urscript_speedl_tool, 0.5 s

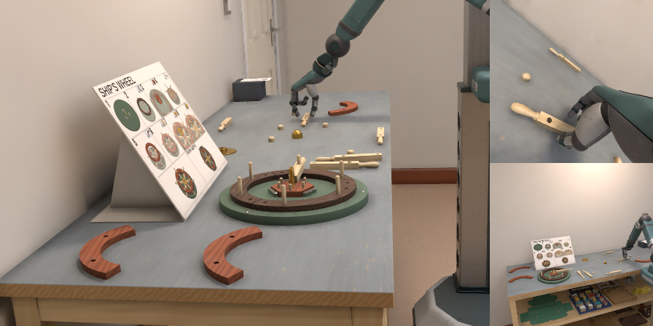R 162 389 2076, 0 100 0, -90 1 44, 20, tips 15 22 124, 15 71 125, 6 44 75. Base. Camera 417, -2 25 97, 100 7 0

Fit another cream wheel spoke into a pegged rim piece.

speedl(in_tool([0.000, 0.000, 0.021, 0.00, 0.00, 0.00]), a=5)
rq_move(201)
set_thumb([0.000, 0.000, 0.000])
set_index([0.000, 0.000, 0.000])
set_middle([0.000, 0.000, 0.000])
set_base([0.000, 0.000, 0.000])
